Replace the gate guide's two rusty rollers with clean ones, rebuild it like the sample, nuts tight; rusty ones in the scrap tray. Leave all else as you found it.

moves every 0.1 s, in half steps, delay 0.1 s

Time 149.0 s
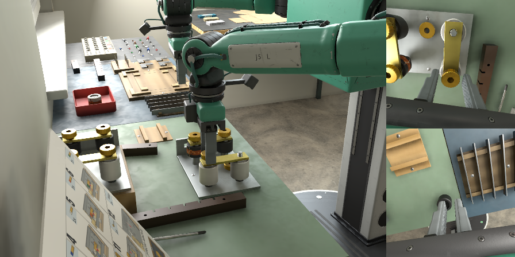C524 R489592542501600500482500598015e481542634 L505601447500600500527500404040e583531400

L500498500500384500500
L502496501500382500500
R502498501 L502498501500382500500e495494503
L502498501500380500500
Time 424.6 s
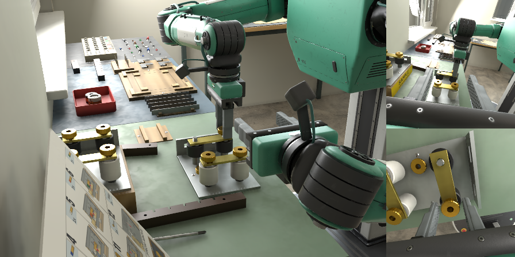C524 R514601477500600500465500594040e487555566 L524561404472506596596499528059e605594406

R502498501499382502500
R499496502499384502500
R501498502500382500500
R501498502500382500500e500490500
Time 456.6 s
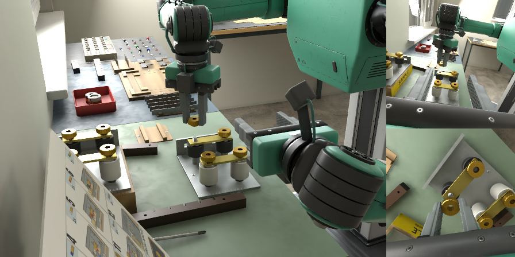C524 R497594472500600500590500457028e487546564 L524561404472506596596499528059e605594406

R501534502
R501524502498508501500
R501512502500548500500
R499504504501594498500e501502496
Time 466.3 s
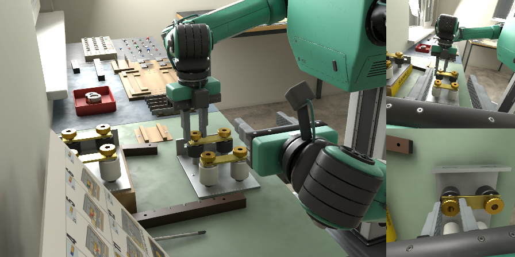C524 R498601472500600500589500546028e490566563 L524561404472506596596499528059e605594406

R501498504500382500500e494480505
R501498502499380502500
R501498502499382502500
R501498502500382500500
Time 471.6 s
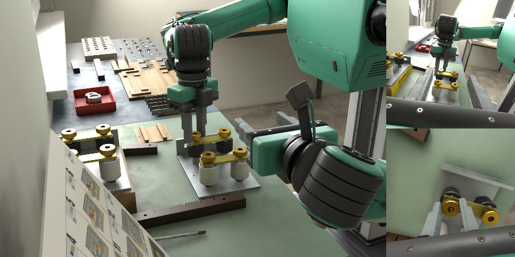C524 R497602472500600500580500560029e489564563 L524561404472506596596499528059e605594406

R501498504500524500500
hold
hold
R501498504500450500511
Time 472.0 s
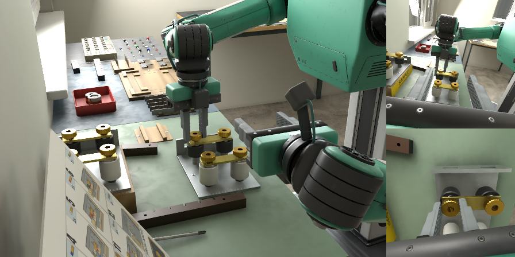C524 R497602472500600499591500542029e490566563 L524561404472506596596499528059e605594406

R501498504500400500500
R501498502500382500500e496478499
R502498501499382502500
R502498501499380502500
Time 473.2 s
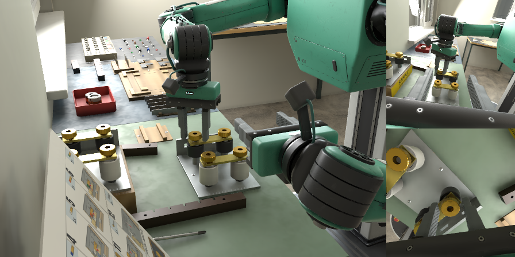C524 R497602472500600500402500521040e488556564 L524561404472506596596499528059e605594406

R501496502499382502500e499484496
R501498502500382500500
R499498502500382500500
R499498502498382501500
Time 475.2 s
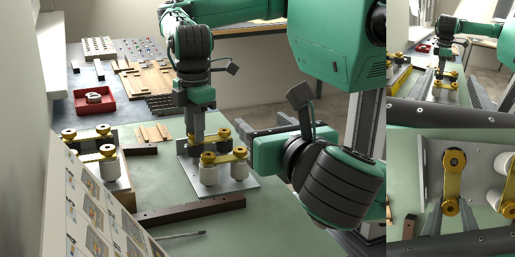C524 R498602472500600500539500408028e487551565 L524561404472506596596499528059e605594406

R499498504501618498492
R499498504500618500500
R499498504500618500500e502504494
R499498504501618498500
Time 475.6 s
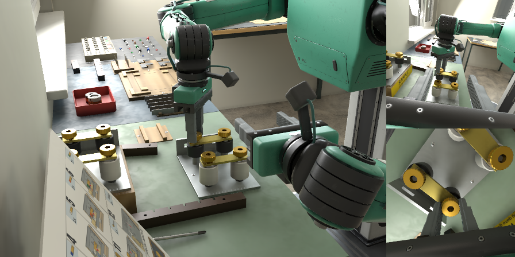C524 R498602472500600500453500412028e487553565 L524561404472506596596499528059e605594406

R501498504501618498500
R501498504501618498500
R501498504501618498500e503508497
R501498504501618498500
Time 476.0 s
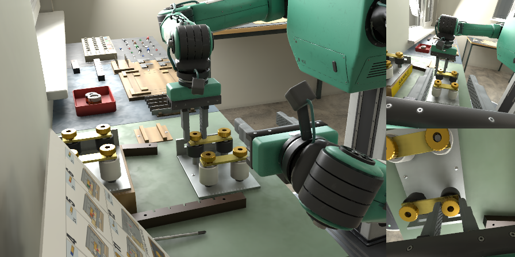C524 R498602472499600499402499482028e487555565 L524561404472506596596499528059e605594406

R501498504501618498500
R501498504501618496500
R501498504501618496500e504510495
R501498504499618498500
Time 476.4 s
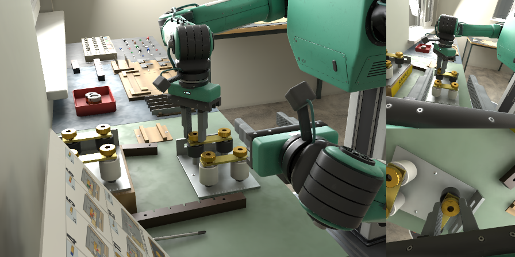C524 R498602472500600500425500566028e488558564 L524561404472506596596499528059e605594406

R501498504499618498500
R501498504501618498500
R499498504501620498500e506516495
R499498504501620498500
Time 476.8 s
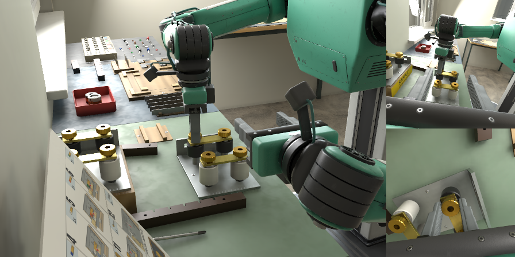C524 R498602472500600500504500600028e488561564 L524561404472506596596499528059e605594406

R499498504500620500500
R499498504500618500500e506516494
R501498504501608498500
R501498504500568500500
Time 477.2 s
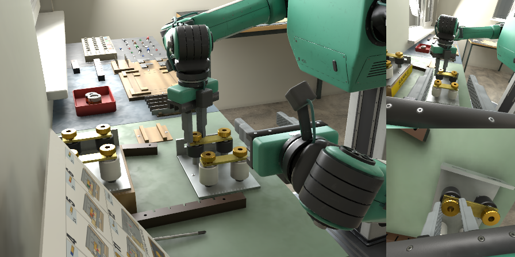C524 R498602472500600499580500560028e489564564 L524561404472506596596499528059e605594406

R501498504500526500500
hold
hold
R501498502500500500500
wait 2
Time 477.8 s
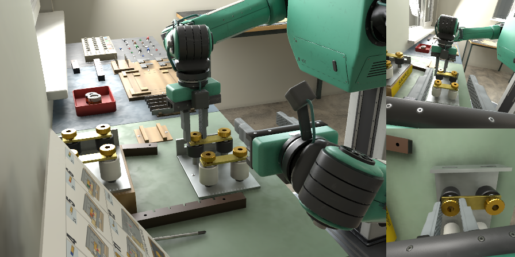C524 R498602472500600499591500541028e490566563 L524561404472506596596499528059e605594406

hold
R501498504500450500512
R499498504500400500500
R499498504499384502500e494476500
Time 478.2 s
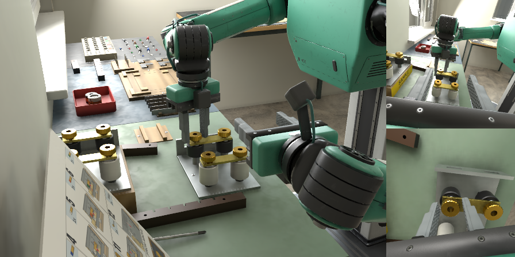C524 R497602472500600499577500563040e490565563 L524561404472506596596499528059e605594406

R501498502499386502500
R501498502499384502500
R501498502500384500500
R501498502500384500500e499484498
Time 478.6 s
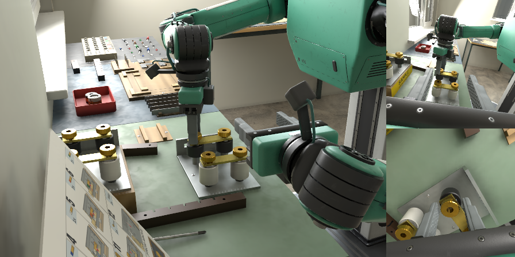C524 R497602473500600500501500600040e488561564 L524561404472506596596499528059e605594406

R501498502499386502500
R501496502499386502500
R501498502500384500500e499486498
R501498502500384500500
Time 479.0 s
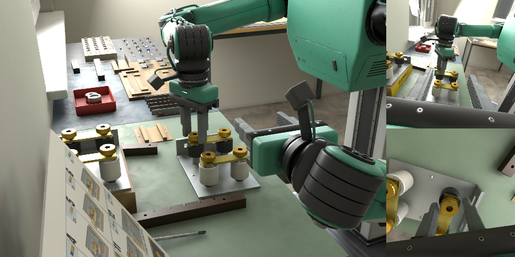C524 R497602473500600500424500565040e488558564 L524561404472506596596499528059e605594406

R501498502499386502500
R501498502499386502500
R501498502500384500500e501488498
R501498502500384500500
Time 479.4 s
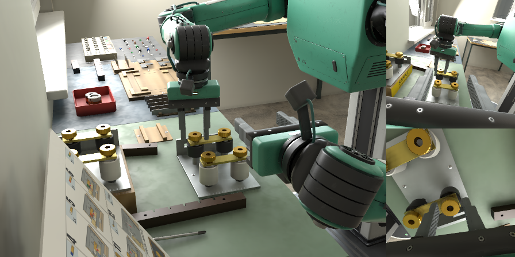C524 R497602473500600500401500483040e487556564 L524561404472506596596499528059e605594406

R501498502498384501500
R501498502498386501500e498488499
R499496502499384502500
R499496502499384502500
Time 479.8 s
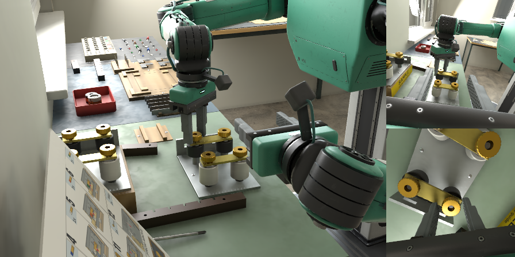C524 R497602473500600500450500414040e487553565 L524562404472506596596499528059e605594406

R501498502500384500500
R501498502500384500500
R502498501499384502500e501488496
R501498502498386501500
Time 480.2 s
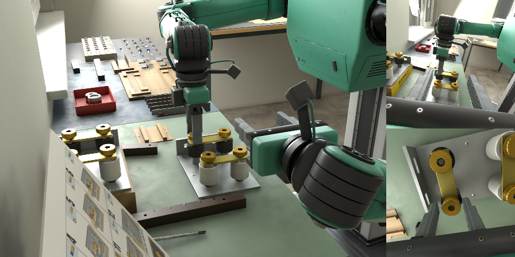C524 R497602472500600500535500406040e487552565 L524561404472506596596499528059e605594406

R501498502498392501500
R501498502500432500500
R501498502500476500500
hold
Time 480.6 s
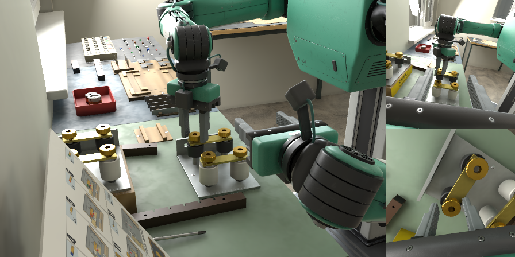C524 R497602473500600500583500445040e487551565 L524561404472506596596499528059e605594406

hold
R501498502500550500460
R501498502500598500500e502500492
R499498504500616500500
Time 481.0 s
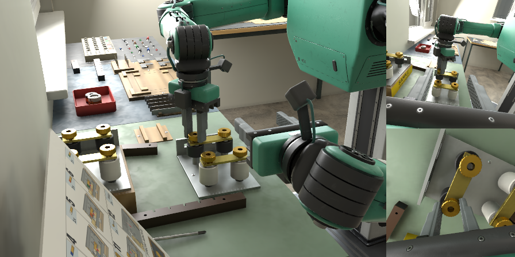C524 R498602472500600500567500426029e487551565 L524561404472506596596499528059e605594406

R499498504501616498500
R499498504501616498500
R499498504501616498500e503508497
R499498504502616499500
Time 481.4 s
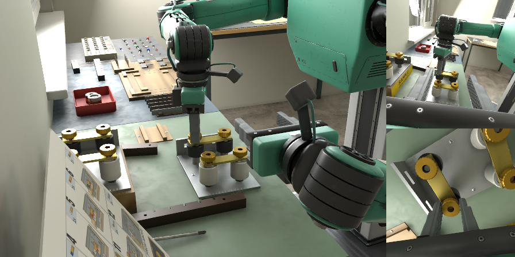C524 R498602472500600499486499401029e487553565 L524561404472506596596499528059e605594406

R499498504502618499500
R499498504502616499500e503508497
R499498504502616499500
R498498506501616498500
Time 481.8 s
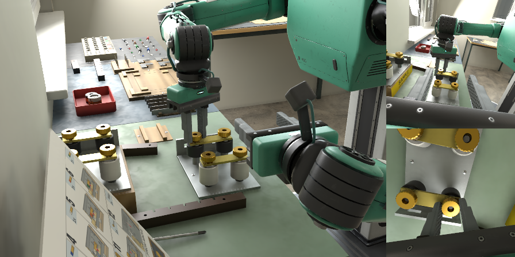C524 R498602472500600499415500448029e487554565 L524561404472506596596499528059e605594406

R500498506501616498500e501508496
R500498506501616498500
R501498504501616498500
R501498504501616498500
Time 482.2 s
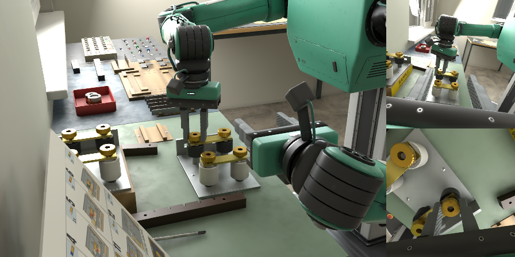C524 R497602472499600499405500533029e487556565 L524561404472506596596499528059e605594406

R501498504501616496500e505514497
R501498504501616496500
R501498504501616498500
R501498504500614500500e504512495
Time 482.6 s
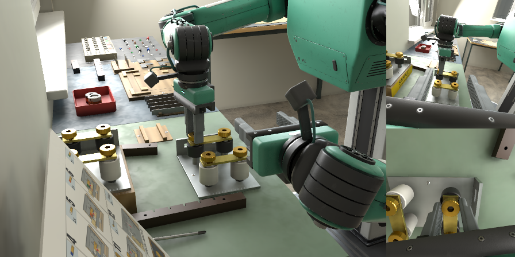C524 R497602472500600500465500594029e488559564 L524561404472506596596499528059e605594406

R501498504500614500500
R501498504501600498500
R501498504501584498500
R501498504500564500500
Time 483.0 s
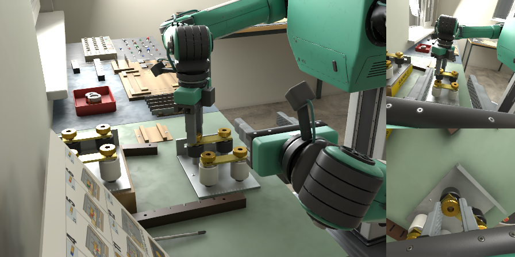C524 R497602472500600500542500591029e489562564 L524561404472506596596499528059e605594406

R501498504500548500500
R501498504500532500500
R501498502500520500500
hold
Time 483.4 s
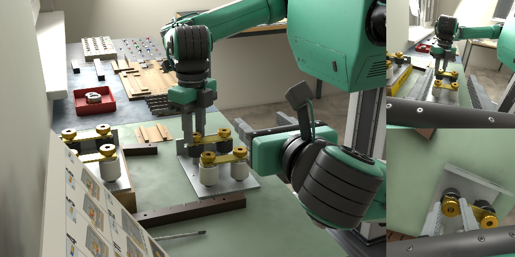C524 R497602472500600500568500574029e489564564 L524561404472506596596499528059e605594406

hold
R501498502500526500500e501496498
R501498502500546500500
R501498502500544500500
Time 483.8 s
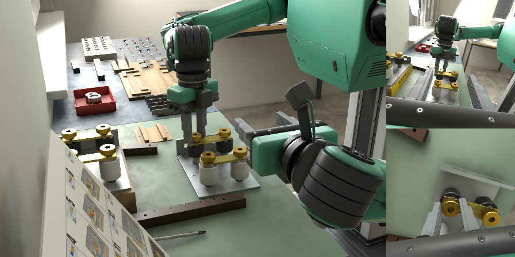C524 R497602472500600500578500563029e489564563 L524561404472506596596499528059e605594406

R501498502500532500500
R501498502500522500500
R501500502500518500500
hold
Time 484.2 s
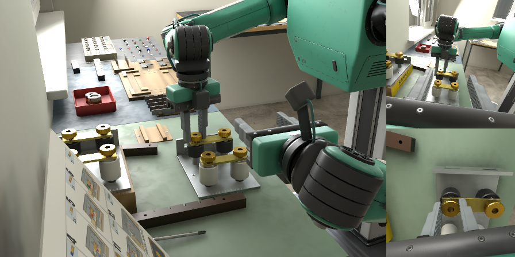C524 R497602472500600500589500546028e490565563 L524561404472506596596499528059e605594406

hold
R501498502500504500512
hold
hold
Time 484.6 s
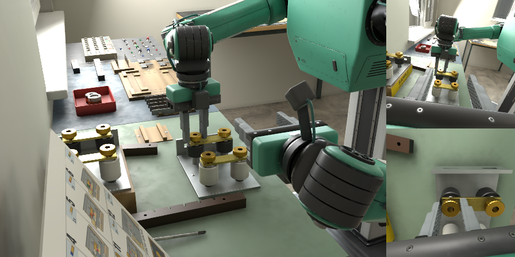C524 R497602472500600500590500543040e490566563 L524561404472506596596499528059e605594406

hold
R501494502
R501478502498496499500
R503454503498488499500
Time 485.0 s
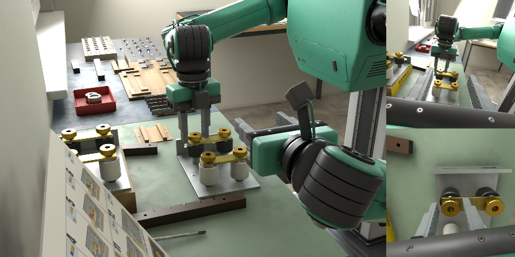C524 R498602472500600500590500543040e490566563 L524561404472506596596499528059e605594406

R516428509500480500500e490446497
R535412515500476500500e484410505
R550408522500474500500e485392508
R559416526500474500500e490388512 Le494498500
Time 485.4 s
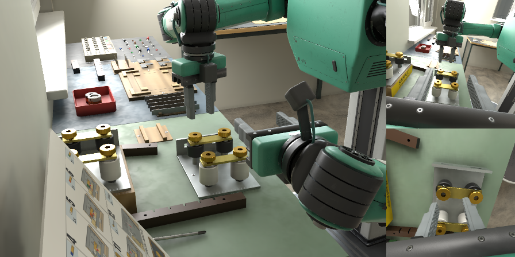C524 R502586474500600500583500556040e488554564 L524561404472506596596499528059e605594406

R557440526500478500500e496410511
R548464521500484500500e501452504
R529484513
hold
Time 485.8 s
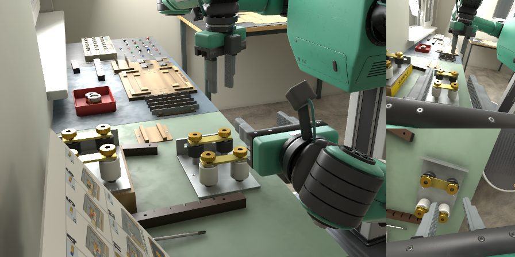C524 R513575479499600500574501568040e486535566 L524561404472506596596499528059e605594406

hold
hold
hold
hold
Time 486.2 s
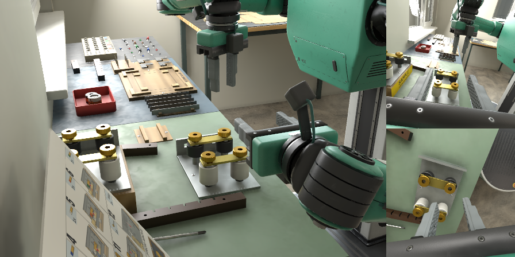C524 R514574479500600500574500567040e486535566 L524561404472506596596499528059e605594406

hold
hold
hold
hold
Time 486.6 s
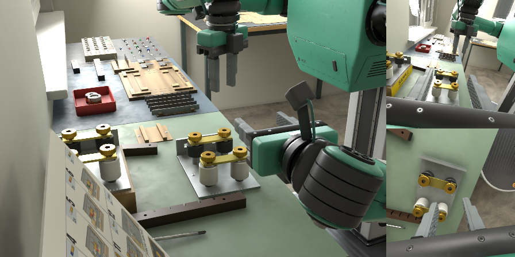C524 R514574479500600500574500567040e486535566 L524561404472506596596499528059e605594406

hold
hold
hold
hold
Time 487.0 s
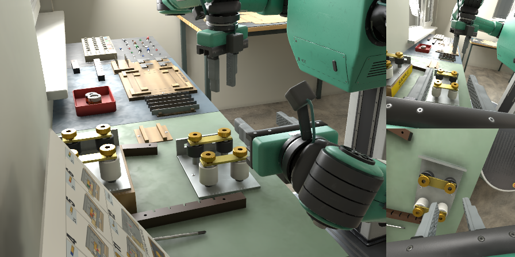C524 R514574479500600500574500567040e486535566 L524561404472506596596499528059e605594406

done
